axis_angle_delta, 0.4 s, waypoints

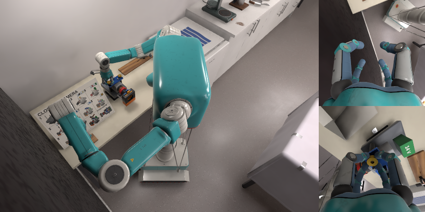R 437 -247 988, -1 0 -100, -58 -82 0, 24, tips 0 -17 123, 18 0 124, 0 20 123, -20 0 122. L 442 300 1261, 0 0 -100, -29 -96 0, 53, tips 0 33 123, 33 0 123, 0 -33 123, -33 0 123. Base. Camera 136 676 2064, -4 -56 -83, -100 1 4

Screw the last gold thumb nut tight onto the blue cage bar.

right position: -0.1 0.1 0.3; rotation: 0.09 0.14 0.99 0.2; gripper: 2.7; thumb: 0.0 -0.3 -0.1; index: 0.4 0.0 -0.1; middle: 0.0 0.0 -0.1; ring: 0.0 0.0 0.0
left position: 0.0 0.0 0.0; gripper: 5.3; thumb: 0.0 0.0 0.0; index: 0.0 0.0 0.0; middle: 0.0 0.0 0.0; ring: 0.0 0.0 0.0
